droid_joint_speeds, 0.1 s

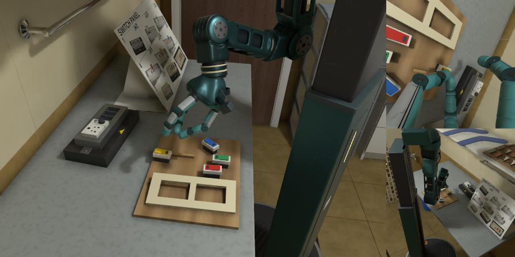R joints -69 -16 127 22 -106 37, 148 288 115, 23 56 -79, 78 38 50, 36, tips 0 -8 153, 53 31 152, -8 5 153. Torso joints 796. Base. Camera -264 747 572, 51 -63 -59, -77 -64 2

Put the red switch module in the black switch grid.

[-0.13, 0.01, -0.07, 0.51, 0.14, 1.20, 0.76, 0.000, 0.000, 0.000, 0.000, 0.000, 0.000, 0.000, 0.000, 0.000, 0.000, 0.000, 0.000, 0.00]
